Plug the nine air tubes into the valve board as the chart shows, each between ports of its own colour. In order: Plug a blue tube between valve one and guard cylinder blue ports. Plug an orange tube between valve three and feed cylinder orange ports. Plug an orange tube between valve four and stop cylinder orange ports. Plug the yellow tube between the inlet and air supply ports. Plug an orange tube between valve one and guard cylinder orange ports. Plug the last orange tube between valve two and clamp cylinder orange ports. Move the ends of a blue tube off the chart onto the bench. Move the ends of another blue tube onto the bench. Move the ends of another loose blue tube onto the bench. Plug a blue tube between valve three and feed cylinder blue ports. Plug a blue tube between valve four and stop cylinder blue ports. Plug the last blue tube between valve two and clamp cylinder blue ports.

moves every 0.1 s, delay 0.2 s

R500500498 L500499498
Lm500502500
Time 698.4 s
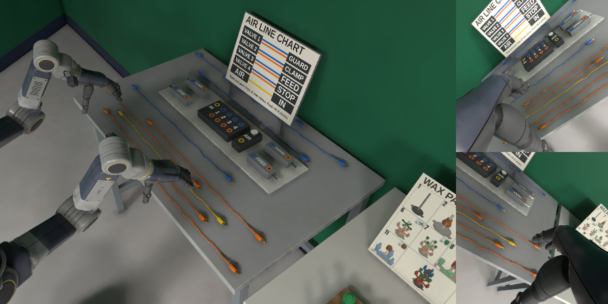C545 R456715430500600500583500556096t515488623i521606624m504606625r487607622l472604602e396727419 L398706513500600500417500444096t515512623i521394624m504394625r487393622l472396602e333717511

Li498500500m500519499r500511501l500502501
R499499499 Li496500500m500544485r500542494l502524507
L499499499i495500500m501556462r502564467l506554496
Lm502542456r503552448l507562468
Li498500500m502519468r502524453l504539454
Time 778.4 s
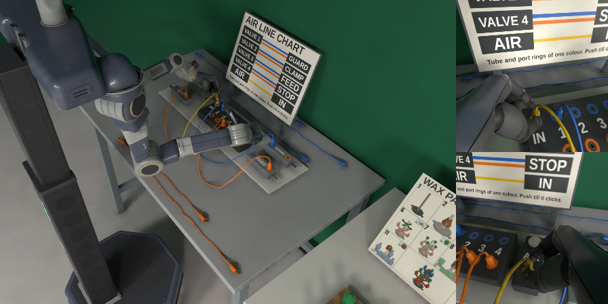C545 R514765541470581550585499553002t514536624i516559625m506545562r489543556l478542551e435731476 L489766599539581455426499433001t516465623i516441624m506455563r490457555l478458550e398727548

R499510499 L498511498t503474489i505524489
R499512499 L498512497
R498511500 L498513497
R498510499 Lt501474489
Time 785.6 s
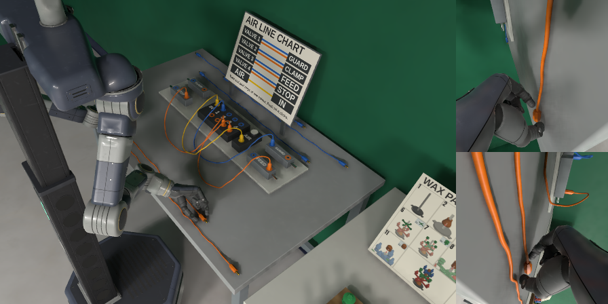C545 R477781458551557435579500561017t514525624i515568625m506544574r490540566l478539560e420714407 L371781597451557566420500440015t515474624i515431625m507457574r490459566l479461560e314709524

hold
Rt501504500i500497500 Lt501493499i501507499m500500499r500500499l500500499
Rt501511500i501489500 Lt503481495i503519495m500500497r500500497l501500498
R500502500t502514497i502487497m500500499r500500499l501500499 Lt504468488i505531487l501500497
Rt504528490i505472489m500500497r500500497l501500497 L500501500499500501500t504468485i506532484m500500497r500500497
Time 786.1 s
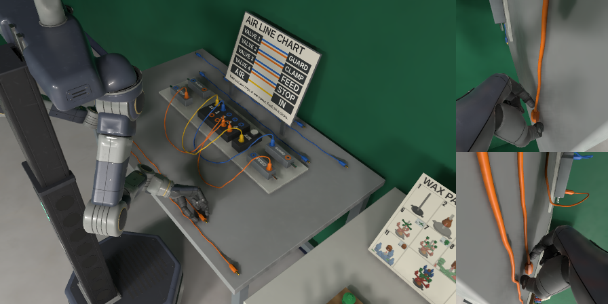C545 R477782458551557435579499561016t514525624i515568625m506544574r490540566l478539560e420714407 L371781597451557566420501440015t514474624i515432625m507457574r490459566l479461560e314709524

Rt506536482i508462480 L500501499t504472487i505530485m500500497r500500497l501500497
Rt505532484i507465482m500500497r500500497 Lm500500497
Rm500500497r500500497l501500497 Lm500500497r500500497l500500498
Ri507466482m500500497 Lt505472486m500500497r500500497l500500498
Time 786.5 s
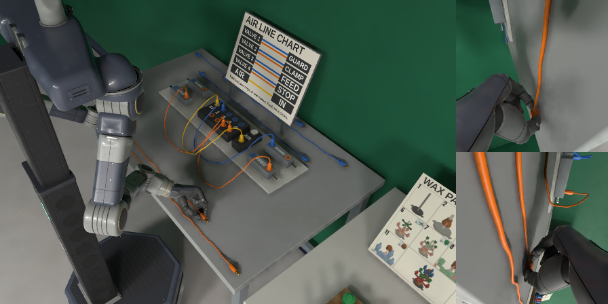C545 R477781459551557435579499561000t515538622i516561624m506544572r490540564l479539557e420714407 L371781597450557565420500440000t515463622i517440623m507457570r490459562l479461556e314709524

Rm500500497r500500497 L499501499500500500500m500500497l500500498
Rm500500497r500500497l500500498 Lm500500497r500499497l500499498
Rt504529485i507467483m500500497l500500498
Lt504472486m500499498l500499499
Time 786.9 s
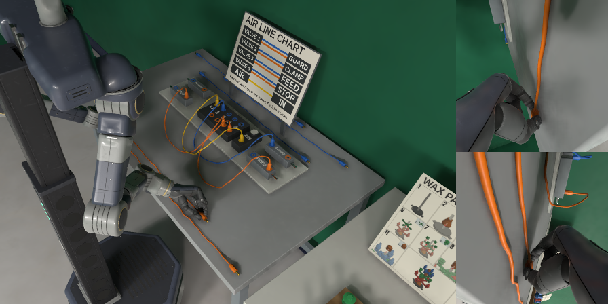C545 R477781459551557435579499561000t515538622i516561625m507544569r490540561l480539555e420714407 L371781597451557566420500440000t515463622i516440624m507456566r490460559l479461554e314709524

Rt504528486i506468484m500500497r500501498l500501498
R499501499 L500499500r499499499l500499499
R499495500501500502500 L501494499498500499500
R499486502503500504500t504527487i506468484m500501498r499501499l500501499 L503486498497500498500t504475488i505527486m500499499r499499499l500499499
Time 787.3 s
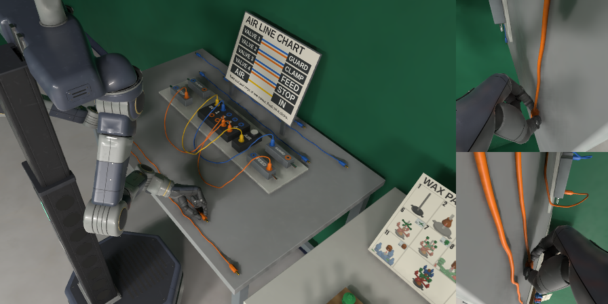C545 R477781459551557435579499561000t515538622i516561625m507544564r491541557l479540552e420714407 L371781597451557565420500440000t515463622i516440624m507455563r490458557l479460552e314709524

R500472505506500505500t504524489i505471486 L505474497495501496500t502482493i503520491r500499499l500499499
R501462507508501506500t503517494i503479492m500501498r499501499l500501499e499485486 L507465496492501494500t502490497i502513496m500499498
R504456509509501507500t502509497i502486495r500501499l500501499e499486487 L509461496491500493500t501491497i502511496m500500499r500499499l500499499
R509455511510501508500e497489491 L512459497490500493500e489488505
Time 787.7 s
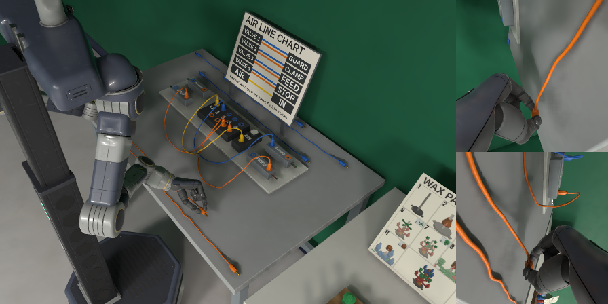C545 R477773460547564439579500561000t515538623i516561625m507545563r490541557l478541551e419711404 L373773596454564562420500440001t515464622i516440624m507455562r490457556l478459551e311706522

R517457514512501509500t502512496r500502499e496496497 L518460499489500493500t501486496i502514496m500500501e492495512
R524460517513501509500t502511496i502488496e497507507 L524462500488501492500t502484495i503516495l501500501e499505516
R528464522513502508500t502516494i502484494m500500501l500500501e501523521 L529465501488501491500t502485495i503514495e507516519
R531470527513504507500t503521492i503479492e505537538 L533469500488500490500t501486496i502514495r500500501e516527520
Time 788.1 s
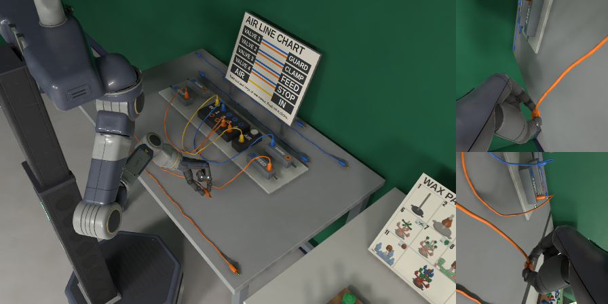C545 R483752467536581453580499560002t515536623i516560625m507545562r490543555l478542550e418708401 L382754594463579549419499441002t515465623i516440624m507455562r490457555l478458550e307702526

R532481532512507506500t503525489i504475488e510546556 L537477499489499489500
R532491536510509504500t503524490i504476490 L540485499490498487500
R533496539509511503500t503519492i504480491 L543492500492497486500t502486495
R533498540509512503500t503514495i501484494m500500499l500500499 L545497500494496486500
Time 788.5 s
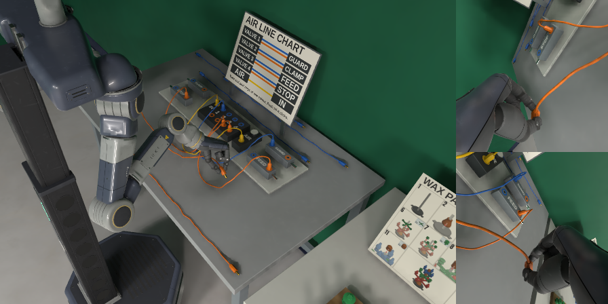C545 R497743481524591466586496551001t515537623i517560625m507545563r490543555l478542551e422726425 L398744593478591534420502440002t515465624i516440624m507454562r490457556l478458551e318716533

R533498539510512503500t505517493i499481492 L545499500494496486500
R533498536510510503500t506521492i501478491l501500500 L545498499494496486500
R533498530511506504500t506524489i504476489m500500501 L544498498494496486500
R533499522512502505500t505527487i505474487 L543499498494497487500
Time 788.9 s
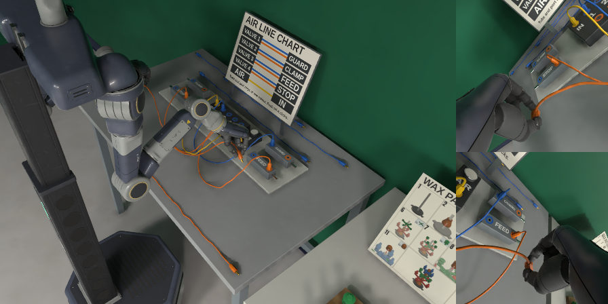C545 R511743497515596475593495536002t514536623i516560625m507545562r490543555l477542550e426734453 L417743592493597524424511436002t515465623i516440625m507454562r490457556l478458551e332725535

R533499515513497506500t505529486i506471486 L541499499492499488500
R534499510514494507500t504528487i506472486 L538498499490502490500
R535498508515493507500 L535499500488504492500t503484494i503516494
R535499508515493507500 L534499501487506493500t502486495i502514495
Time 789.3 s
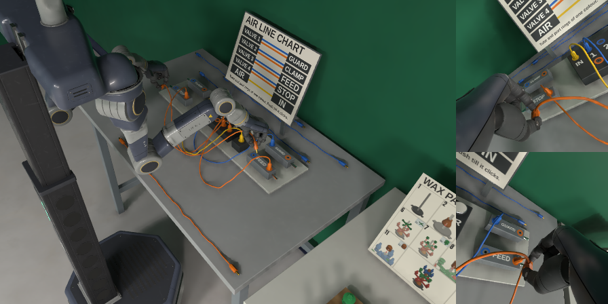C545 R527743507503600496593498537001t516536623i516560625m507545563r490544555l478542551e437729482 L439743591512599510429516432002t515465623i516440625m507454562r490457556l478458551e352732537

R535499508515493507500e539479526 L533499501487506494500
R535500508515493508500t503527487i505473487 L533499501486506494500
R533500509514493508500 L533499500486507494500
R532502508514494507500 L533499500487507494500t502484494i503516494
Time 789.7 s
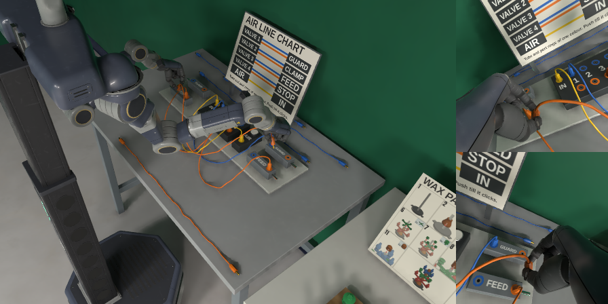C545 R543743512490598519588500547001t516536623i516560625m507545563r490544555l478542551e454720493 L455743591521597488424508436002t515465623i516440625m507454562r490457556l478458551e370734539

R527510506514496507500t504526488i504474487 L532499501487506494500t502486495i503514495
R520520505513497508500 L531500501486506494500
R512528504512499507500 L529502501487506493500t502483493i503517493e531491508
R507532502510501506500 L524505501489505494500t502485494i502516494e524492507
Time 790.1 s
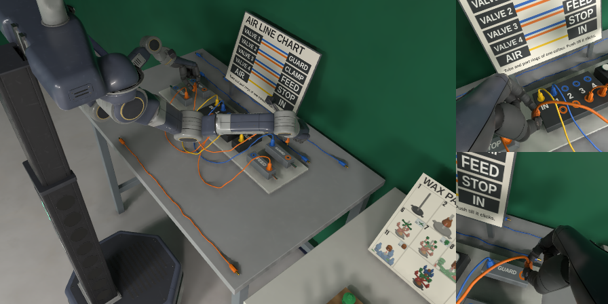C545 R554745516478591535585499553001t515537623i517560625m507545563r490544555l478542551e467713493 L468743590525591468418502442002t515464623i517440625m507454562r490457556l478458551e382732543

R503528501507501505500 L515507499492503495500t502481492i502519492
R501518500505501503500 L507507500495501496500t503477490i502523489
R499508500 L502504500497500498500t503478491i503522490
Rt505523490i503477489 Lt503487496i500514495r500500499l500500499
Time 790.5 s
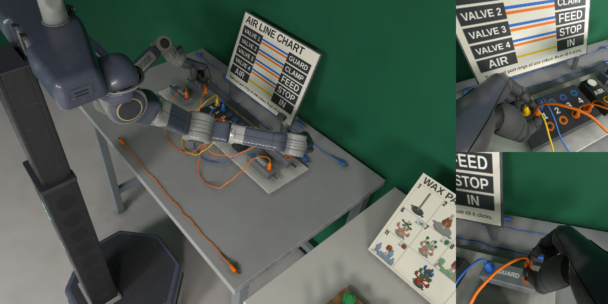C545 R557758517470582548585499553001t515537623i517560625m507545563r490544555l478542551e476710487 L478745589530582452415500448001t515464623i518440625m507454562r490457556l478458551e392729546

Rt504515495i501484494m500500499 Lt505487496
Rt503510497i500489496
R499499500500500501500
hold
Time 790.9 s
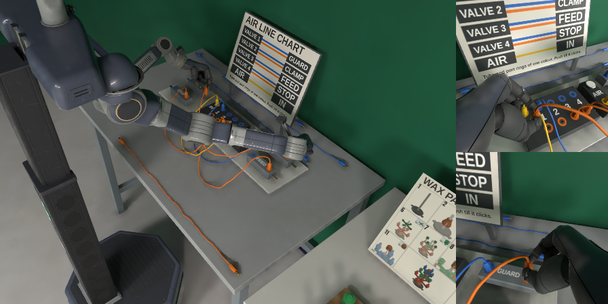C545 R557759517471582549585499553002t516536623i516560625m507545562r490544555l478542551e476710487 L478746589530582451415500447002t515465623i516440625m507454562r490457555l478458550e393729546

Rt502513496 L498499499t502487495i501513495l500500501
Rt502515495i502487496m500500501
hold
hold
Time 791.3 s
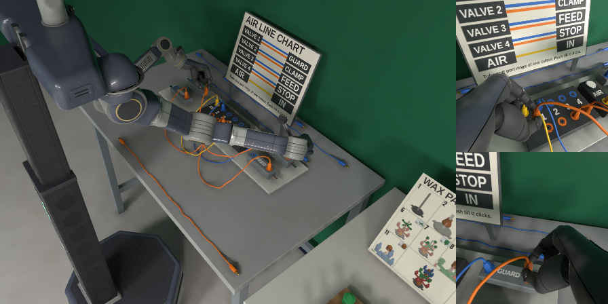C545 R557759518470582549585500553003t516535624i516560625m507545562r490544555l478542551e476710487 L478746589530582451415500447002t516465623i516440625m507454562r490457555l478458551e392729546

Rt501513495 Lt502486495i502513495
hold
R497499496 L502500498500498499500
R493499491502500499500t501512496 L507502494500494499500
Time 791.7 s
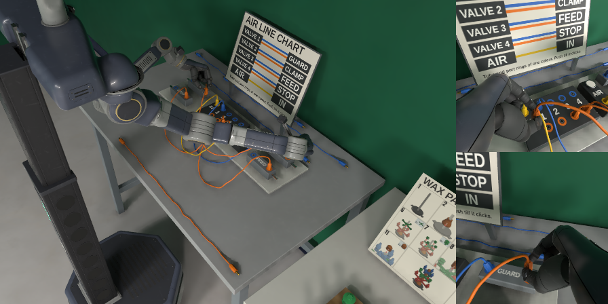C545 R557759518470582549585500553002t516536623i515561625m507545563r490544555l478542551e476710487 L478746589530582451415500447002t516465623i516440624m507454562r490457555l478458551e392729546

R492502489503500498500 L512504490500490499500
R493507491 L514507488500488498500
R496509494501500499500 L512513490500490498500
R498509498 L506520495
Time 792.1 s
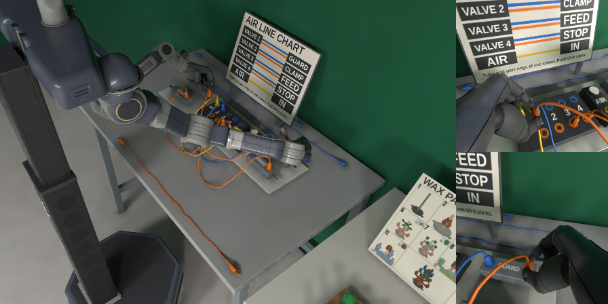C545 R555760514471581551585497553002t516536623i516560625m507545563r490544555l478542551e474712486 L484748586538581455423501437002t516465623i516440624m507454562r490457555l478458551e389731542

R500505502 L501524499500498499500
R501501504 L498525500
R501500505 L498522500
R502499506 L498517500t501485495i503515495
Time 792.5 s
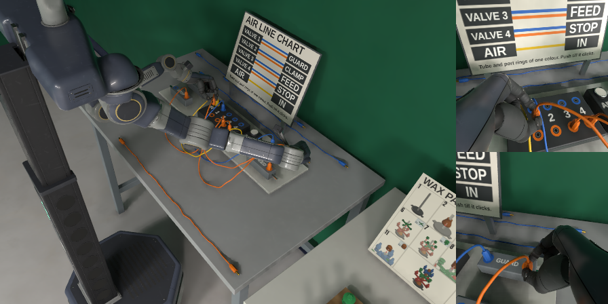C545 R555763514472581551585496553002t516536623i516560625m507545563r490544555l478542551e474713485 L486756584541581457426502433002t516465623i516440624m507454562r490457555l478458551e386732541

R502499505 L497511497
R501499505 L496505494
R501499503 L495500493
R499500502 L495499494
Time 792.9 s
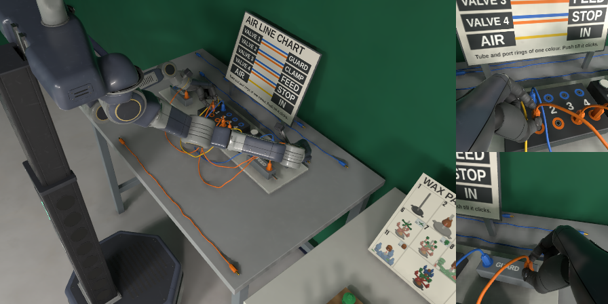C545 R557763516472581551585496553002t516536623i516560625m507545563r490544555l478542551e475712486 L485763584541581457426502433002t515465623i517440625m507454562r490457555l478458551e383732541

R498501500 L496501496
R498502500 L498502498
R499503500 L499503499
Rt500512496i502487496 L499504499
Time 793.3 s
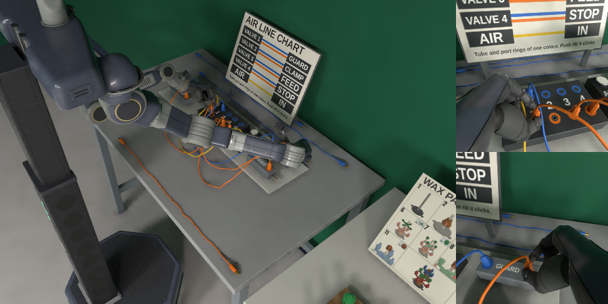C545 R557764517472581551585496553002t516536623i516560625m507545563r490544555l478542551e476711485 L484764582541581457426502433002t515465623i517440625m507454562r490457555l478458551e380733540

R499501499 L499503500
hold
Rt501513496i503486495 Lt502482494i502518493
Rt501516494i503483493 Lt502479492i502521491
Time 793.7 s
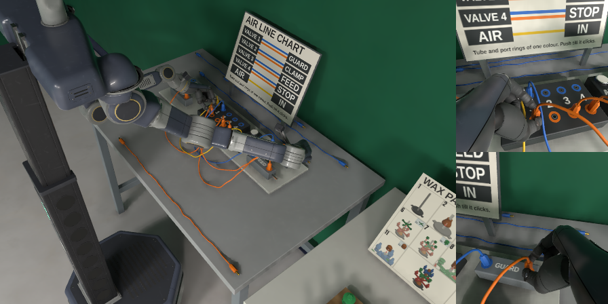C545 R557765517472581551585496553002t515536623i516560625m507545563r490544555l478542551e476711485 L484765581541580457426502433002t515465623i517441625m507454562r490457555l478458551e380733540

Rt502519493i503480492 Lt503475490i504525489
R499501500t502523490i503477490 L499502500t503472488i505527487
R499503501t503525489i505476489 L499503500t504471487i506529486
R499504500t503526488i503475488 L499505499t503472487i505528486
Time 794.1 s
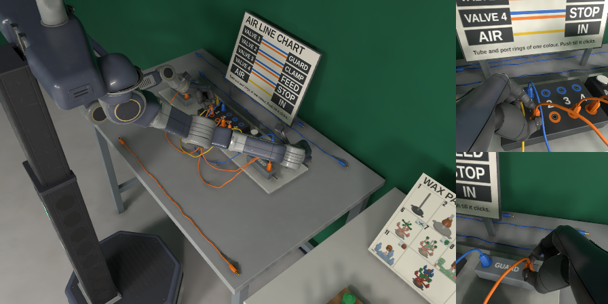C545 R557765517472581551585496553002t515536623i516560625m507545563r490544555l478542551e476711485 L484765582541580457426502433002t515464623i516441625m507454562r490457555l478458551e380733540

R499505501t503524490i498475488 L499507500t503473488i505527487
R499507501t505524489 L499508500
R498508500 L499509499i504527488
R498509499 L499511499t502474488
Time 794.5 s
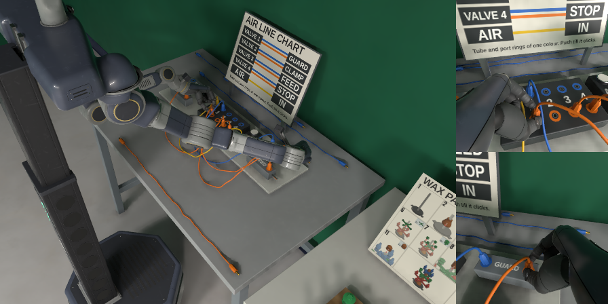C545 R557766517472581551585496553001t515537623i516560625m507545563r490544555l478542551e476711484 L484766582542580457426503433001t516464623i516441625m507454562r490457555l478458551e380733540

R498511500 L498512499t502474489i505526488
R498511500 L499512499
R498509500 L499510499
R498508500 L499509498
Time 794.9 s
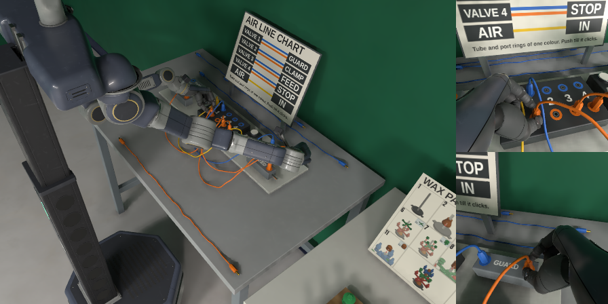C545 R557768517472581552585495553001t516537623i516560625m507545563r490544555l478542551e477711484 L484768582542580458426503433001t517464624i516441625m507454562r490457555l478458551e380733540

R498505500 L499507498
R498502500 L499504499
R498499500 L500501499
R498498500 L500499499
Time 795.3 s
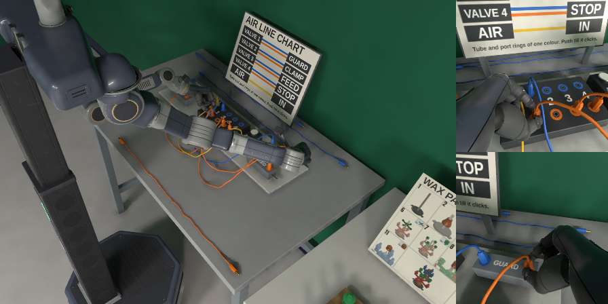C545 R557768517472581552585496553001t516537623i516560625m507545563r490544555l478542551e477711484 L483768582542580458426503433001t517464624i516441625m507454562r490457555l478458551e380733540

R498498500
L499500499
Rt503517494i503482493
Rt502509498i502489497m500500499
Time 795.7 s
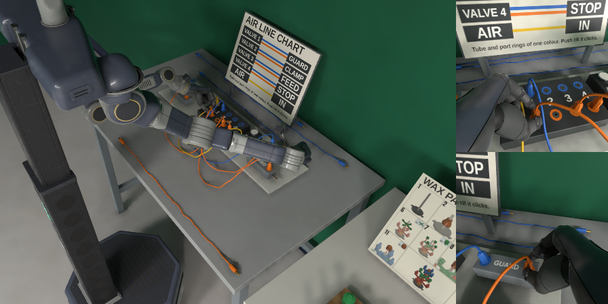C545 R557767517472581551585496553001t515537623i516560625m507545563r490544555l478542551e476712484 L484767582541581457426502433002t516464624i516441625m507454562r490457555l478458551e380733540

Rt501505499i501494499 Lt502477490i504523490m500501501r500500501l501501501
Rt500501500i500499500m500500501 Lt501490496i502511496m500500502r500501502l501502503
Rt500499499i499501499m500500501 Lt499505500i499496500m500503507r500502506l501502506
R499499500t500498499i499502499 Lt499510501i498491501m499501510r500502509l501502507
Rt500497499i500503499 Lt499511501i498490501
Rt500492500i500506500m500500502r500499502l500499501 Li499491501m499499506
Rt500492501i500505500m500497504r500497504l501498505 Lt500503500i499495500r500500502l500500501
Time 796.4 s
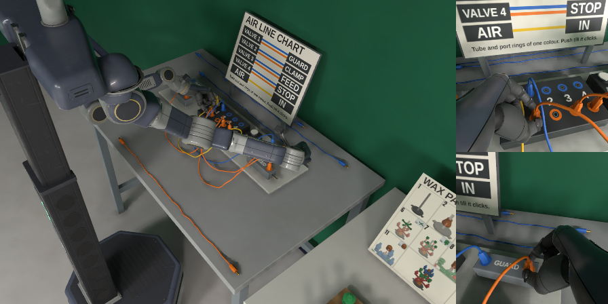C545 R557767517471581551585497553005t515535623i516563625m507545563r490544555l478542551e476712484 L484767581541581457426502433006t515468624i516437625m507457569r490459561l479460556e380733540

Rm499498507r500498504l500499504 Lm500500503
R499496499t500497501m499499507r500498507l501498504 Lt500499500
R500490498m499500506l500499504 L499497501i500500499
R500481497m500500502l501499504 L498493501
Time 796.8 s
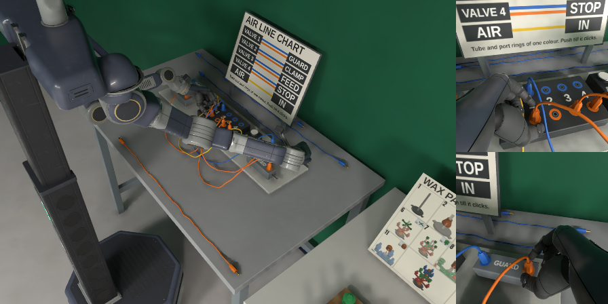C545 R557767517472581551585496553014t515526624i516568625m506543569r490541560l478540555e476711484 L484768581541581457426502433018t515475624i515429626m506456575r490460566l479461559e380733540

R501471495m500500502r500500502e502494507 L497487502i500501499
R500469493497500500500m500501502r500500502 L495481503i500501500m500500499
R498473491493500499500l500500501 L495476504
R496481490489500498500 L493476505501500500500
